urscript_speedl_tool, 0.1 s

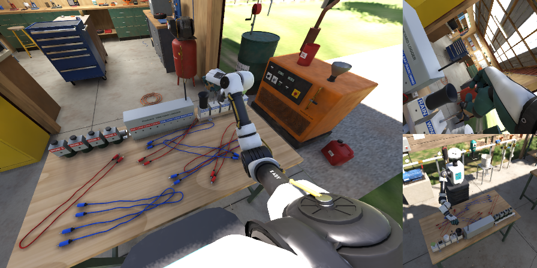R 42 386 668, -16 80 59, -76 -47 44, 5, tips 17 32 106, 18 62 107, 6 44 73, -10 40 65, -21 39 59. Base. Head -22 48. Camera 635, 0 75 66, 100 0 0

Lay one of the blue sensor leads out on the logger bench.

speedl(in_tool([0.107, -0.202, 0.070, 0.59, 0.32, 0.09]), a=5)
rq_move(246)
set_thumb([0.000, 0.030, -0.009])
set_index([0.000, -0.020, -0.009])
set_middle([0.000, 0.003, -0.024])
set_ring([0.003, -0.001, -0.014])
set_little([0.000, 0.006, -0.016])
set_base([0.000, 0.000, 0.00])
set_head([0.00, 0.00])
